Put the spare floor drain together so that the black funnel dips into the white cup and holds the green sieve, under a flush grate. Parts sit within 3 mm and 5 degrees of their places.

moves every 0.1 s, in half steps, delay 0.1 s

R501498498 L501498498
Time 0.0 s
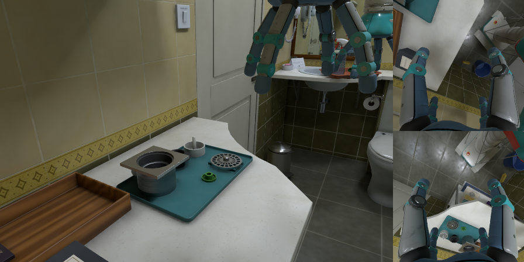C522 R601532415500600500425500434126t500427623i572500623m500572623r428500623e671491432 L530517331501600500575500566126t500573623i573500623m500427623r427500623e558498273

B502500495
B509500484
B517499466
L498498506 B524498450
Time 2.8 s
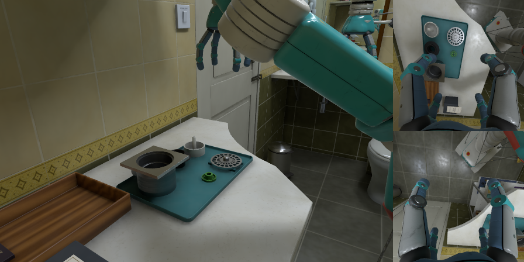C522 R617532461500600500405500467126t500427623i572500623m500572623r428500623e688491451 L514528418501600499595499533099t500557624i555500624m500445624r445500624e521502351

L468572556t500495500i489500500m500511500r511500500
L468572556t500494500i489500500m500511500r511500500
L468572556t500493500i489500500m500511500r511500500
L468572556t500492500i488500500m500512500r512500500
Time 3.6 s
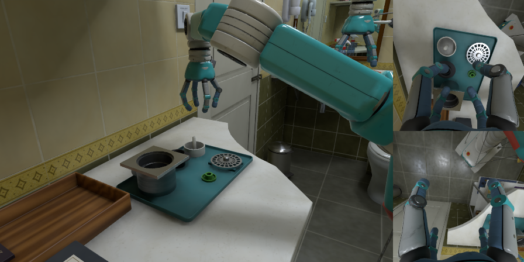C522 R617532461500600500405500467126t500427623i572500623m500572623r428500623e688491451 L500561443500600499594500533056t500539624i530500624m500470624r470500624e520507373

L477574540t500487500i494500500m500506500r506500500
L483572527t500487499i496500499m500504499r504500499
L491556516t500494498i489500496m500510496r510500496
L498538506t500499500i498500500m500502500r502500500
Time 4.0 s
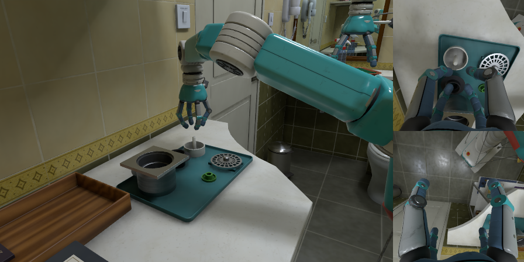C522 R617532461500600500405500467126t500427623i572500623m500572623r428500623e688491451 L496577450500600499594500533033t500525623i522500623m500478623r478500623e520514382

L500518500t500496499i495500498m500505498r505500498
Lt500487495i486500493m500514493r514500493
L500498497t500497500i503500501m500498501r498500501
Lt500497499i495500498m500505498r505500498
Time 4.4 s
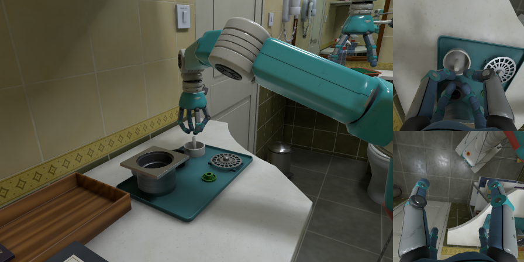C522 R617532461500600500405500467126t500427623i572500623m500572623r428500623e688491451 L496580450500600500594500533016t500517620i512500619m500488619r488500619e520515382

Lt500505503i510500504m500490504r490500504
hold
L501496498
L501494498
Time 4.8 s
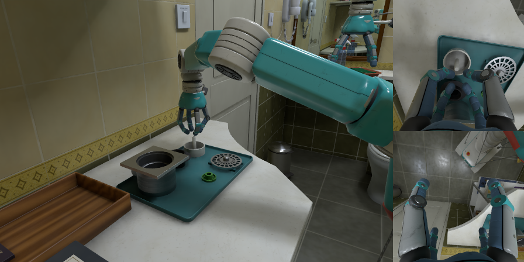C522 R617532461500600500405500467126t500427623i572500623m500572623r428500623e688491451 L496580450500600500594500533029t500521623i520500622m500480622r480500622e520515382

hold
L501494498
hold
hold
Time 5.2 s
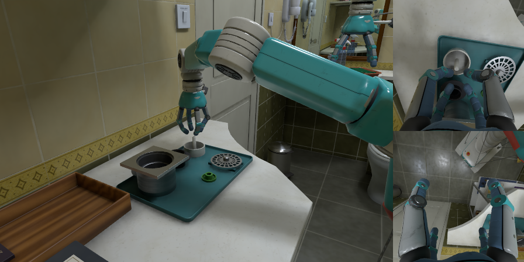C522 R617532461500600500405500467126t500427623i572500623m500572623r428500623e688491451 L496580450500600500594500533030t500522623i521500623m500478623r478500623e520515382

L503508507
L502520514
L502530514
L501532508
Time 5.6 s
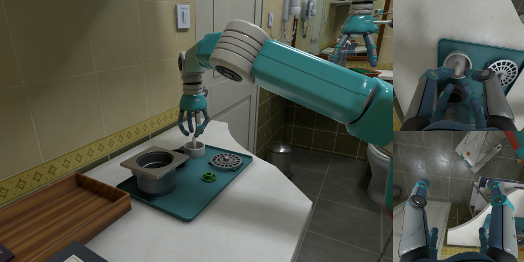C522 R617532461500600500405500467126t500427623i572500623m500572623r428500623e688491451 L496584453500600499594500533030t500522623i521500623m500478623r478500623e520517385

L502524501
L501514498
hold
hold
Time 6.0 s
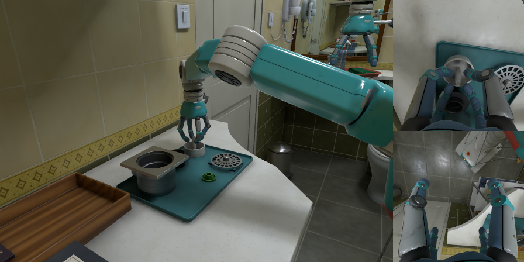C522 R617532461500600500405500467126t500427623i572500623m500572623r428500623e688491451 L496588453500600500594500533030t500522623i521500623m500478623r478500623e520519386

hold
Lt500495500i496500500m500504500r504500500
hold
Lt500495500i496500500m500504500r504500500
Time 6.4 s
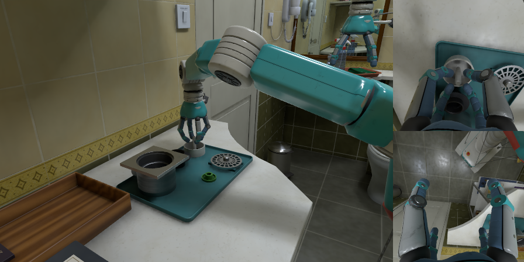C522 R617532461500600500405500467126t500427623i572500623m500572623r428500623e688491451 L496588453500600500594500533025t500519623i519500623m500480623r480500623e520518386

Lt500495500i496500500m500504500r504500500
Lt500495500i496500500m500504500r504500500
Lt500495500i496500500m500504500r504500500
Lt500495500i495500500m500505500r505500500
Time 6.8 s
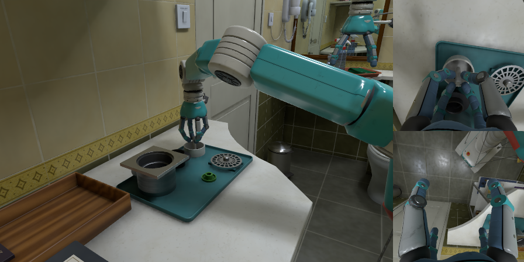C522 R617532461500600500405500467126t500427623i572500623m500572623r428500623e688491451 L496588453500600500594500533015t500513623i515500623m500485623r485500623e520518386

Lt500495500i495500500m500505500r505500500
Lt500495500i495500500m500505500r505500500
Lt500499500i495500500m500501500r505500500
Li500500499r505500500
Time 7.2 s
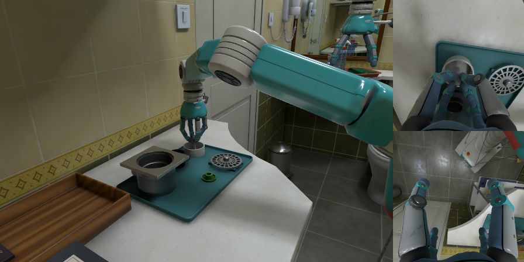C522 R617532461500600500405500467126t500427623i572500623m500572623r428500623e688491451 L496588453500600500594500533009t500510624i512500624m500487624r489500624e520518386

Lt500496498i495500498m500505498r504500498
Lt500492496i490500495m500511495r508500495
Lt500490495i487500493m500514493r511500493
L500492500t500492496i489500494m500511494r509500495
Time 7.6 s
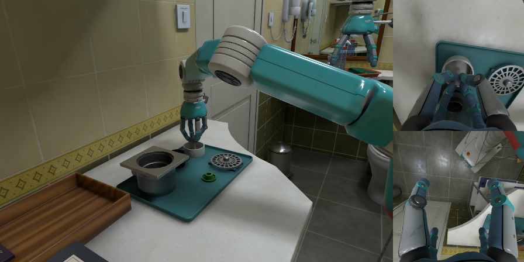C522 R617532461500600500405500467126t500427623i572500623m500572623r428500623e688491451 L496588453500600500594500533007t500509623i511500623m500488623r490500623e520518386

L501482498
L501464498i490500495
L500446497502500501500
L495430489e506472487
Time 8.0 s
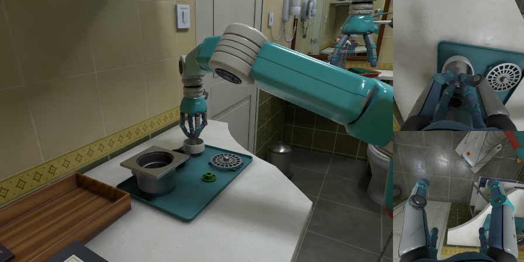C522 R617532461500600500405500467126t500427623i572500623m500572623r428500623e688491451 L496581453500600500595500533007t500509623i511500623m500488623r490500623e520516385

L491418479e507468480
L482420463e500472468
L474436447
L465456431
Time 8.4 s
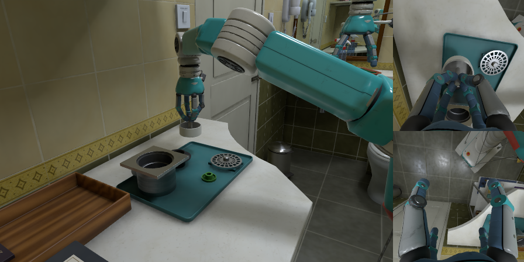C522 R617532461500600500405500467126t500427623i572500623m500572623r428500623e688491451 L492566446500600500594500533007t500509623i511500623m500488623r490500623e520510378

L462474419
L458488411e477514422
L456494410
L455496409
